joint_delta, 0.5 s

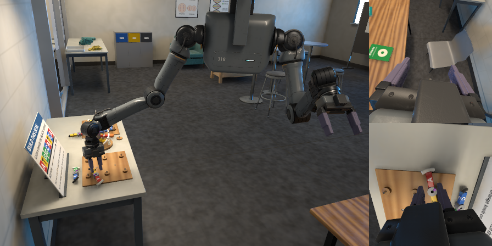R joints 8 22 66 50 -36 -73 -71, 286 -663 71, 12 10 -99, 62 -79 -1, 32. L joints 14 12 2 123 -12 -89 26, 573 313 489, 73 18 -65, 24 -97 0, 94. Torso joints 648. Base. Camera 1422 -151 854, -91 -6 -40, -8 100 4

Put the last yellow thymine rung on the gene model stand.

R498504488485510519496500 L500501500500500500500500
